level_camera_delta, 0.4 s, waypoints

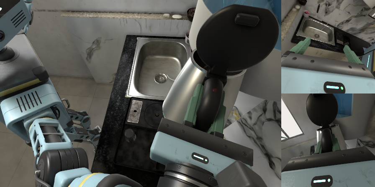R 97 220 121, 38 6 92, 92 0 -38, 21. L -460 412 959, 83 45 -33, -23 -27 -93, 110. Camera 926, -5 86 50, 100 6 0

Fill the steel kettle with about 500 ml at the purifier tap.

R499498500501500499479 L499500500
